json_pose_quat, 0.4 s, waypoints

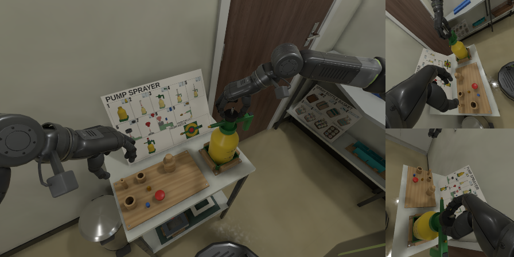R 482 -158 261, 0 0 -100, 58 82 0, 38, tips 14 20 124, 24 73 125, 6 74 125, -10 40 60, -21 40 54. L 436 222 302, -1 -1 -100, -35 94 0, 49, tips 15 -15 124, 24 -79 125, 6 -79 126, -10 -40 66, -22 -39 60. Base. Camera 165 182 703, 55 -33 -76, -48 -88 3
{"right": {"position": [0.482, -0.158, 0.261], "rotation": [0.000, -0.303, -0.953, 0.003], "gripper": 0.038, "thumb": [0.014, 0.020, 0.124], "index": [0.024, 0.073, 0.125], "middle": [0.006, 0.074, 0.125], "ring": [-0.010, 0.040, 0.060], "little": [-0.021, 0.040, 0.054]}, "left": {"position": [0.436, 0.222, 0.302], "rotation": [0.003, 0.180, -0.984, 0.002], "gripper": 0.049, "thumb": [0.015, -0.015, 0.124], "index": [0.024, -0.079, 0.125], "middle": [0.006, -0.079, 0.126], "ring": [-0.010, -0.040, 0.066], "little": [-0.022, -0.039, 0.060]}, "base": [0.000, 0.000, 0.000]}

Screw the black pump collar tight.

{"right": {"position": [0.482, -0.157, 0.260], "rotation": [0.000, -0.607, -0.794, 0.003], "gripper": 0.024, "thumb": [0.017, 0.037, 0.120], "index": [0.022, 0.065, 0.123], "middle": [0.006, 0.065, 0.123], "ring": [-0.011, 0.042, 0.056], "little": [-0.021, 0.041, 0.052]}, "left": {"position": [0.437, 0.222, 0.302], "middle": [0.006, -0.079, 0.125], "little": [-0.021, -0.039, 0.060]}}
